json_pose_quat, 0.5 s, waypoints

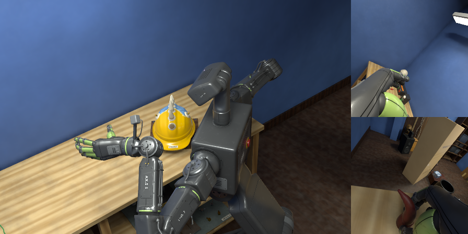R 78 -597 31, 10 -17 -98, -87 -50 0, 26, tips 15 26 124, 24 66 125, 7 67 126, -10 40 63, -21 39 57. L 376 300 588, 82 -55 -16, -56 -83 -4, 96, tips 15 12 123, 21 -106 124, 4 -106 125, -13 -107 122, -28 -104 102. Base. Camera -301 1129 1422, 33 -72 -61, -93 -35 -8
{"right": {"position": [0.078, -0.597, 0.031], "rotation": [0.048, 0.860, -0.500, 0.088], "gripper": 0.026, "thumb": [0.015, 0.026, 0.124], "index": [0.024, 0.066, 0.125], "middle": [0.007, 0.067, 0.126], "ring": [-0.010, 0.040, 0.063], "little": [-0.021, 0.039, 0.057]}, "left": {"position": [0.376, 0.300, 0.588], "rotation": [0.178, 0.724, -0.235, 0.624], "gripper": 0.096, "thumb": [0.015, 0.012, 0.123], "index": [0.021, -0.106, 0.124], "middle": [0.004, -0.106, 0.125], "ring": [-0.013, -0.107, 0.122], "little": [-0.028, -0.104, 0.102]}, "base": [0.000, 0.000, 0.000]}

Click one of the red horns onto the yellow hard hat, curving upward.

{"right": {"position": [0.078, -0.599, 0.077], "gripper": 0.011, "thumb": [0.015, 0.038, 0.122], "index": [0.023, 0.061, 0.124], "middle": [0.006, 0.060, 0.124], "ring": [-0.010, 0.041, 0.058], "little": [-0.021, 0.040, 0.053]}, "left": {"position": [0.376, 0.299, 0.588], "rotation": [0.178, 0.725, -0.235, 0.623]}}
